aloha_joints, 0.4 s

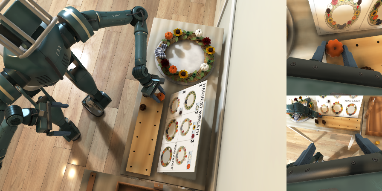R joints 63 51 -23 140 -90 88 25, 357 -120 1126, 47 60 -65, 80 -59 3, 110. L joints 47 62 -63 114 -144 70 67, 506 309 832, 56 12 -82, 21 -98 0, 44. Torso joints 357. Base. Camera 854 -151 2336, -26 25 -93, 73 69 -2
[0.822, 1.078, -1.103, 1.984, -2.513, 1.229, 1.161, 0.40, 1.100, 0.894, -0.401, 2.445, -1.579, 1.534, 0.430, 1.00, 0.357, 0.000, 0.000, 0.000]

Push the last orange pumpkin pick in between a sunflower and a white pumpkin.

[0.851, 1.090, -1.082, 2.009, -2.472, 1.267, 1.144, 0.34, 1.099, 0.894, -0.400, 2.445, -1.579, 1.533, 0.430, 1.00, 0.357, 0.000, 0.000, 0.000]
